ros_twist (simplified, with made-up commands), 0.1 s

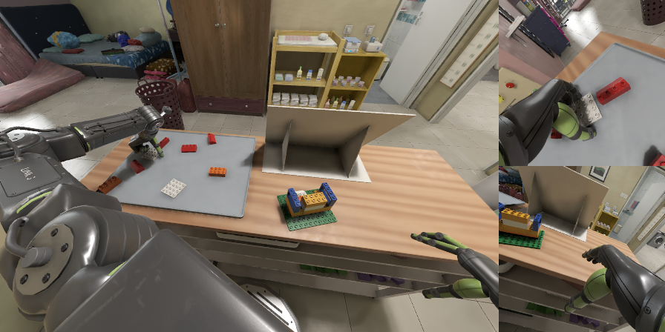R 391 -240 72, 15 39 -91, 91 31 29, 96, tips 15 -12 123, 21 106 124, 4 106 125, -13 107 122, -28 104 102. L 303 691 22, 1 0 -100, 27 -96 0, 48, tips 16 -3 124, 15 -88 124, 6 -44 74, -10 -40 66, -21 -39 60. Base. Head 33 47. Camera 86 45 510, 57 37 -73, 55 -84 0

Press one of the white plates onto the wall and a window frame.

right_twist: {linear: {x: 0.000, y: 0.000, z: 0.000}, angular: {x: 0.00, y: 0.00, z: 0.00}}
right_gripper: {position: 0.096}
right_thumb: {thumb_x: 0.000, thumb_y: 0.000, thumb_z: 0.000}
right_index: {index_x: 0.000, index_y: 0.000, index_z: 0.000}
right_middle: {middle_x: 0.000, middle_y: 0.000, middle_z: 0.000}
right_ring: {ring_x: 0.000, ring_y: 0.000, ring_z: 0.000}
right_little: {little_x: 0.000, little_y: 0.000, little_z: 0.000}
left_twist: {linear: {x: -0.007, y: 0.004, z: -0.025}, angular: {x: 0.00, y: 0.00, z: 0.00}}
left_gripper: {position: 0.042}
left_thumb: {thumb_x: 0.000, thumb_y: -0.017, thumb_z: -0.033}
left_index: {index_x: 0.000, index_y: 0.004, index_z: -0.023}
left_middle: {middle_x: 0.000, middle_y: 0.000, middle_z: 0.000}
left_ring: {ring_x: 0.000, ring_y: 0.000, ring_z: 0.000}
left_little: {little_x: 0.000, little_y: 0.000, little_z: 0.000}
cmd_vel: {linear: {x: 0.000, y: 0.000}, angular: {z: 0.00}}
head: {pan: 0.00, tilt: 0.00}
